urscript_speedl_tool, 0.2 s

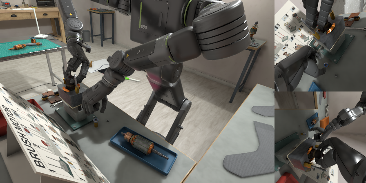R -234 307 568, -37 70 -61, 85 0 -53, 25, tips 15 27 124, 24 67 125, 6 67 125, -10 40 59, -21 40 54. L -135 407 505, 1 100 4, 93 -2 36, 22, tips 15 -21 125, 15 -73 126, 6 -43 74, -10 -40 66, -22 -39 60. Base. Camera 1303, 3 52 85, 100 -6 0

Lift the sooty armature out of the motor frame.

speedl(in_tool([-0.003, 0.001, 0.001, 0.00, 0.00, 0.00]), a=5) # right
rq_move(228) # right
set_thumb([0.000, 0.000, 0.000]) # right
set_index([0.000, 0.000, 0.000]) # right
set_middle([0.000, 0.000, 0.000]) # right
set_ring([-0.004, 0.017, -0.021]) # right
set_little([-0.003, 0.009, -0.016]) # right
speedl(in_tool([0.000, 0.000, 0.000, 0.00, 0.00, 0.00]), a=5) # left
rq_move(196) # left
set_thumb([0.000, 0.000, 0.000]) # left
set_index([0.000, 0.000, 0.000]) # left
set_middle([0.000, 0.000, 0.000]) # left
set_ring([0.000, 0.000, 0.000]) # left
set_little([0.000, 0.000, 0.000]) # left
set_base([0.000, 0.000, 0.00])
